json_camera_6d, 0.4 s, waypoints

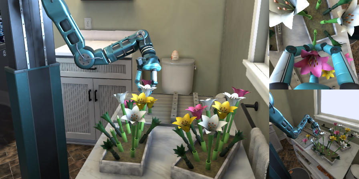R 52 12 1219, -8 100 1, -51 -5 86, 7, tips 0 -11 150, 9 5 149, -12 7 150. Base. Camera 585, 0 -95 -32
{"arm": {"position": [0.052, 0.012, 1.219], "rotation": [-0.858, -0.067, -0.510, -0.508, -0.048, 0.860], "gripper": 0.007, "thumb": [0.000, -0.011, 0.150], "index": [0.009, 0.005, 0.149], "middle": [-0.012, 0.007, 0.150]}, "base": [0.000, 0.000, 0.000]}

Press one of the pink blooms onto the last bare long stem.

{"arm": {"position": [0.048, 0.031, 1.219], "rotation": [-0.857, -0.067, -0.511, -0.509, -0.055, 0.859], "gripper": 0.039, "thumb": [0.000, 0.021, 0.125], "index": [-0.027, -0.016, 0.111], "middle": [0.028, -0.016, 0.109]}, "base": [0.000, 0.000, 0.000]}
